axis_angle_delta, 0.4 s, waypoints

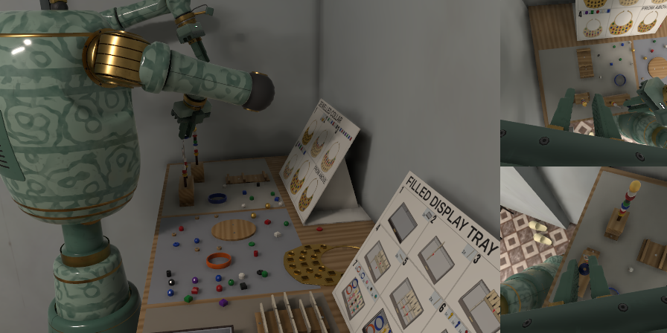R 395 45 203, 5 50 -87, 99 -11 0, 15. L 557 124 408, 19 -34 -92, -86 -50 0, 26. Base. Camera -505 -1141 591, 67 67 -32, 70 -71 -4

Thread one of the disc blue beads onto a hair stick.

right position: 0.3 1.9 -0.5; rotation: 0.57 0.82 0.08 0.1; gripper: 1.3
left position: 0.0 0.0 0.0
base: 0.0 0.0 0.0
